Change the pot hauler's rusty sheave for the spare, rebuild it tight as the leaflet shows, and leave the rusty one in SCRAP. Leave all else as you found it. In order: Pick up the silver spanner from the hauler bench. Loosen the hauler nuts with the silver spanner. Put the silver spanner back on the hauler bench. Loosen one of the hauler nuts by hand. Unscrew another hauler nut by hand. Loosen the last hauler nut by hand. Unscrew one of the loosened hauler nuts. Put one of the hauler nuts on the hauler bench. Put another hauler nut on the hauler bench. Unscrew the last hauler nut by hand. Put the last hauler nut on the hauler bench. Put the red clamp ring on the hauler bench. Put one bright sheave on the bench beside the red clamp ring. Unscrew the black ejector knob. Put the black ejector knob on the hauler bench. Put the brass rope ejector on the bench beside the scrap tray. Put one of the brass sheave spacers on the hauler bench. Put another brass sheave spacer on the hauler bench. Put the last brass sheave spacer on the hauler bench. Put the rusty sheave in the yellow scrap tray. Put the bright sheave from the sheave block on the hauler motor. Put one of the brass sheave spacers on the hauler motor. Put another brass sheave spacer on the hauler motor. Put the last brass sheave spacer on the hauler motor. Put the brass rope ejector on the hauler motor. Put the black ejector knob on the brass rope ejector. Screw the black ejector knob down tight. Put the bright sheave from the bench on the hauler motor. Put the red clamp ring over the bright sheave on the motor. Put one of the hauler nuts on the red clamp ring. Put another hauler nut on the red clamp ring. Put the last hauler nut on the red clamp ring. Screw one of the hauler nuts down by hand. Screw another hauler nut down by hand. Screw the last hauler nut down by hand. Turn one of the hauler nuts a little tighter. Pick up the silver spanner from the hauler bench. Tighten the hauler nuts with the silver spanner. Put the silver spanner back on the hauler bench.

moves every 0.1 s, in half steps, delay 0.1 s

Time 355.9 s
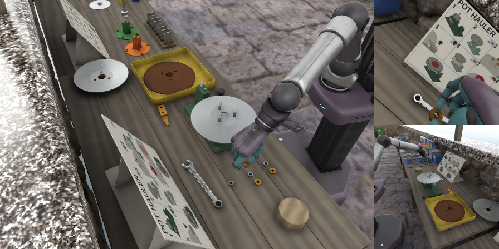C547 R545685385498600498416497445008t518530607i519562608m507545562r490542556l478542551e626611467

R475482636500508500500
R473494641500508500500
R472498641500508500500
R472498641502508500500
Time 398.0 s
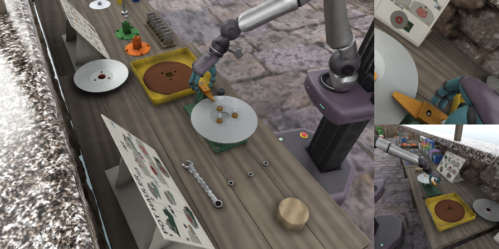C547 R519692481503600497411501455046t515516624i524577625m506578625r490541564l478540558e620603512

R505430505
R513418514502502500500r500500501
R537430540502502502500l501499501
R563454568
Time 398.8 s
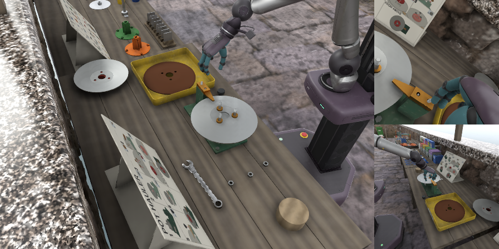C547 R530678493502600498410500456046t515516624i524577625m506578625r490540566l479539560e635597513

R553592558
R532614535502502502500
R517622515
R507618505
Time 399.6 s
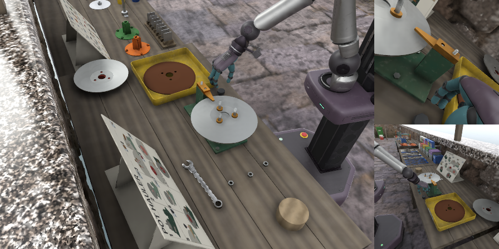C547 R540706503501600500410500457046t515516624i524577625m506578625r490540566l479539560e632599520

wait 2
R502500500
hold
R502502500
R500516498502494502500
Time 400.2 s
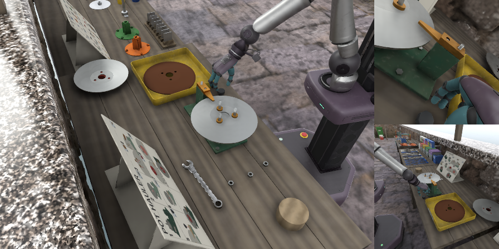C547 R540709504500600500409500458046t515516624i524577625m506578625r490540566l479539560e630600522

R500530498502488502500
R500540498
R500540500500492502500
R500528500
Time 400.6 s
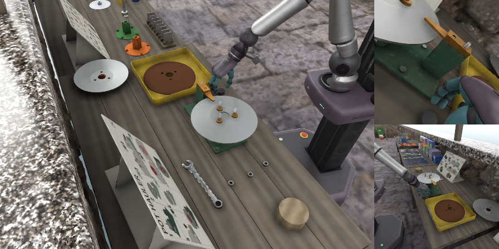C547 R540713503500600501411500454046t515516624i524577625m506578625r490540566l479539560e628601524

R502516500
hold
hold
hold
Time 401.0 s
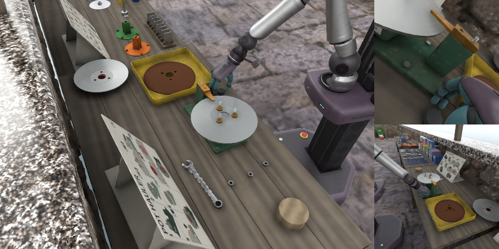C547 R540717503499600501412500452046t515516624i524577625m506578625r490540566l479539560e625603527

Rt500506500i500494500m500495500
Rt500512500i500488500m500489500
Rt500512500m500489500
Rt501506499i500498500m500498500l500500499
Rt503521493i499491497m500493497r500500498l500501498
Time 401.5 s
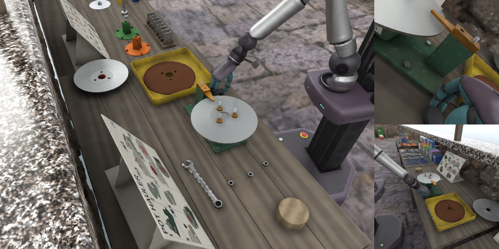C547 R540717503499600501412500452028t514524625i524568626m506568625r490540566l479539560e625603527

Rt505539483i498481493m500484492r500500497l501500497
Rt506545476i497475490m499477489r500500497l501500497
Ri496475490r500500497l501500497
Rt505542479i495474491m499476490r500500497
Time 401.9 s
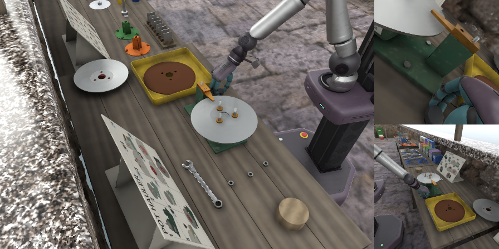C547 R540717503499600501412500452024t515529623i525568625m506569624r490540563l479539557e625603527

Rt504535484i496478492m501480492r500500497l500500498
Rt503529488i498481494m501484494r500500497l500500498
Rt502526490i499484495m501487495l500500498
Rt501523492i499486496m500488496r500501497l500501498
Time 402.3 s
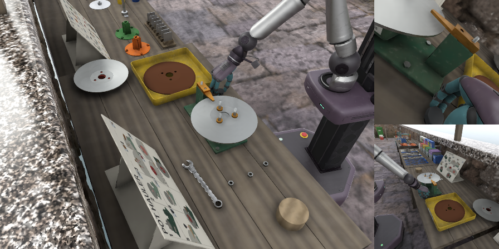C547 R540717503499600501412500452025t515528624i523568625m506568625r491540560l479539554e625603527

Rt501521493i499487496m500489496
Rt501519494m500490496l500501499
Rt501519495i498489497m500490497r499501499l500501499
Rt501521494i498489497
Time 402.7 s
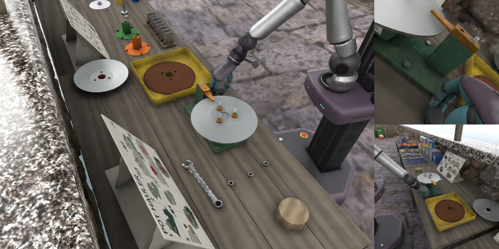C547 R540717503499600501412500452025t515527624i524567625m505568625r491541557l479540552e625603527

R502496500t502525492i498487496m500489496r499501499l500501499
R502478500r500501499
R502454500500502500500
R500420502500504500500m500488495r500501499
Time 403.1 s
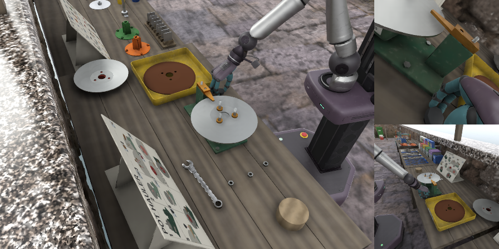C547 R540716503499600501412500452025t515527624i524567625m505568625r490542556l478542551e626603527

R502396500500508500500
R500376502500510500500
R502364500500512498500
R497360496500512498500
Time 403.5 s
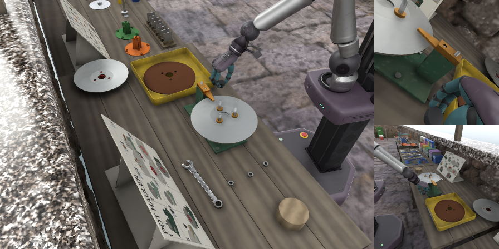C547 R539700503499600501410500456025t515527624i524567625m505567625r490543556l478542551e637597517

R488362490500512498500
R464384470500514500500
R439410450500514500500
R415444429500514500500
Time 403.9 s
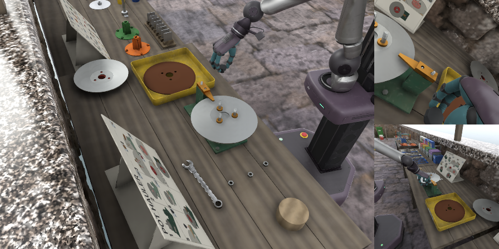C547 R538682502500600500408500461025t515527624i524567625m505567625r490543556l478542551e643595513

R401474420500514500500
R405500421498512500500
R417520431498512500500
R445534453t503527490i497486496m500487495
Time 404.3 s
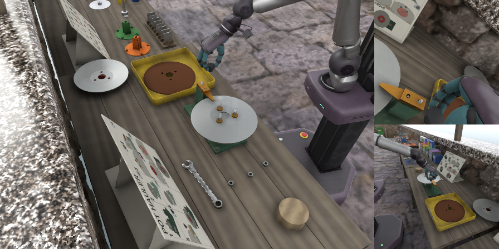C547 R523675491501600500405501468025t515527624i524567625m505567625r490543556l478542551e633598510

R471540475500506500500t502526491m500488496
R490532490
hold
R500508500500502502500
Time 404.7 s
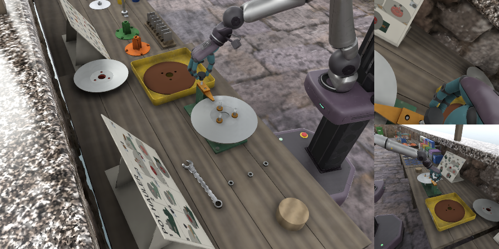C547 R516681484501600500404501471025t514527624i523567625m505567625r490543556l478542551e625601507

Rt502525492i499486496
Rt502524492i499487496
R502498502i498487496m501489495
Rt502523493m501489496
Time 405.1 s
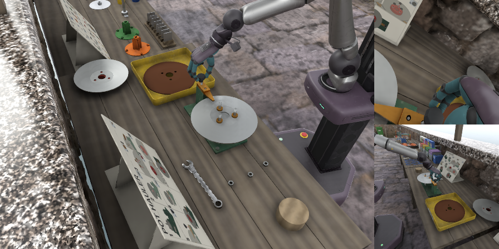C547 R516682484500600500404500472025t514527624i524567625m505568625r490543556l478542551e625601507

R507500503498500502500
R509504503
R509508503
R507510503498500502500
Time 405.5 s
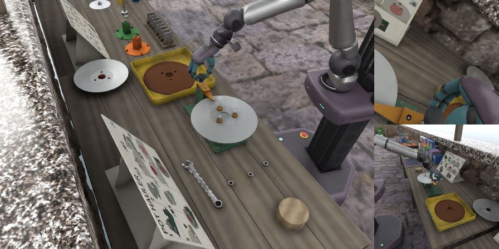C547 R517682484500600500404499472026t514527624i524567625m507568625r490543556l478542551e625601507

R504512501
R502512502
hold
hold
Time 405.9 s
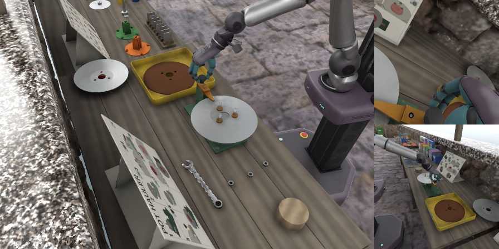C547 R517684485499600499404498472026t514526624i524567625m507568625r490543556l478542551e625601508

hold
Rt503519495i498490498m499491497
Rt501507499i499497499m500497499
Rt500499500i500501500m500501500
Rt500497500i500503500m501503500
Rt500495500i500505500m500505500
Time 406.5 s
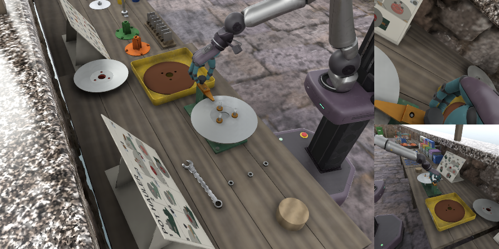C547 R517685485499600499404498472030t514524624i524569625m506569625r490543556l478542551e625601508

Rt501490500i500510500m500510500r500498504l500498504
Rt501492500i500507500m500507500r500499503l500499503
Rt501496500m500503500r500498506l501498506
Rr500499504
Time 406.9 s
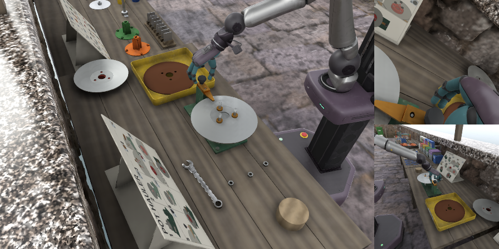C547 R517685485499600499404498472046t515516625i524577625m506578625r490541559l478540554e625601508

Rl500500503
Rr500500502l500500502
Rr500500502
R502496502r500500502
R502476502r500500502l501500501
R505452503498500502500r500500502
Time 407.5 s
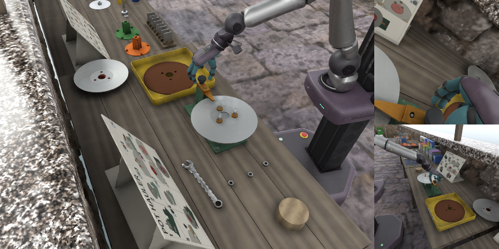C547 R517685485499600499404498472046t515516625i524577625m506577625r490540564l478539559e625601508

R520434513497500507500
R539436524498500511500
R548460528498500511500
R543490525498500511500
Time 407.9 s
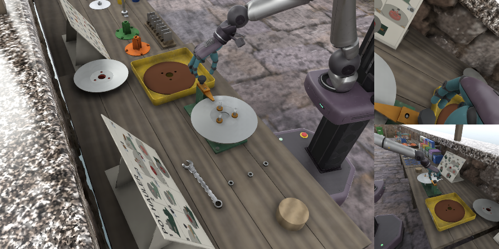C547 R520676486495600498404495472046t515516625i524577625m506577625r490540566l479539559e633597509

R529506517
hold
hold
hold
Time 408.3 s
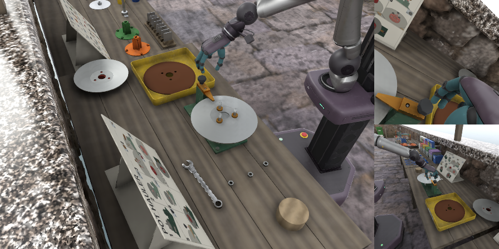C547 R524676489492600497404491472046t515516625i524577625m506577625r490540566l479539559e637596510

R502500502
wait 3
Rt505502500i500504500m500501500
Rt530517498i501519499m500513503r500499505l500500501
Rt549539486i502541491m500539500r498509535l500499513
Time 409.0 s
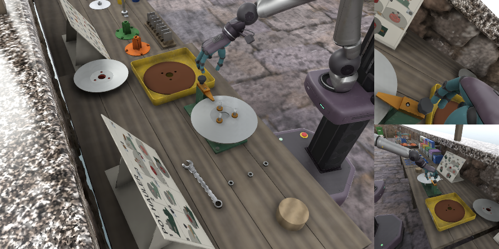C547 R524676489492600497404491472046t516516625i524578625m506577625r490540566l479539559e637596510

Rt547558468i503556476m499559488r493551553l492520540
Rt518565456i502544474m498557476r493595530l482563538
Rt489553463i501522483m498535478r495587499l481577513
Rt486528479i500508492r499549482l486558487
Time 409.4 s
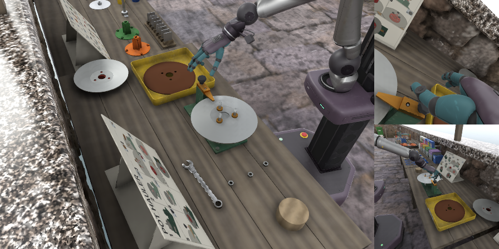C547 R524676489492600497404491472047t573574595i527635605m506638616r484590622l472561601e637596510

Rt492508495i498499501m499503497r500513491l496522487
Rt499492507i493477519m499479515r501494504l498505496
Rt494478513i490445529m499432520r502457516l503480511
Rt482465512i493420522m501402488r505415497l511443510
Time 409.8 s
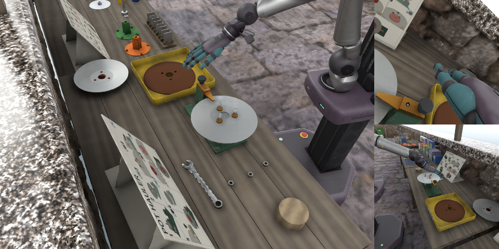C547 R524676489492600497404491472026t559600578i524636605m504646609r483636606l458617590e637596510

Rt470457500i497435507m502423458r506417460l518426479
Rt472465493i500463498m502463453r505451451l515447461
Rt482478493i500490498l510480466
Rt493492496i500496499m501498492l503498486
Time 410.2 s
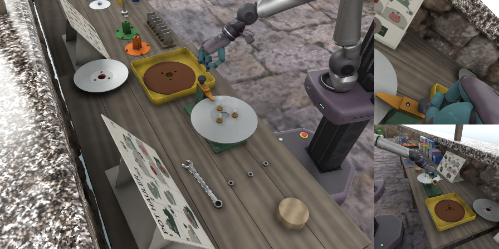C547 R524676489492600497404491472000t531555585i517553626m505546583r490541579l475540577e637596510

Rt495498497i501496499m500500498r500500494l501499494
R502508502t497498498m500500499l500500496
R500524502t498498499i500497499l500501497
R500540502
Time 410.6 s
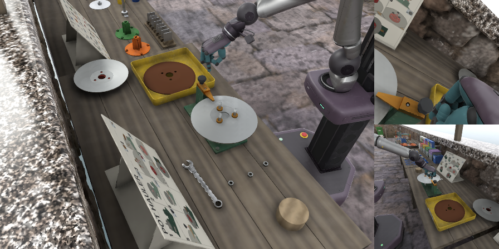C547 R524677489491600497404491472000t522545581i517550625m506544575r490540567l478538561e636596510

R500548500
R495542493
R486526480
R480512469
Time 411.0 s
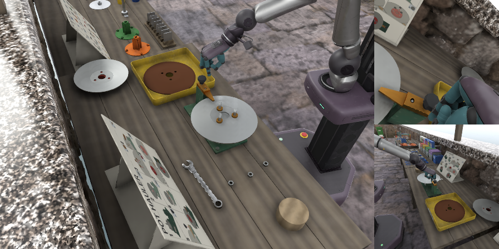C547 R524683489492600497404491472000t521544581i517548625m506543574r490540566l478539560e633597510

R479502461
R479500461
R474498466i499505502
R468498479i499506502
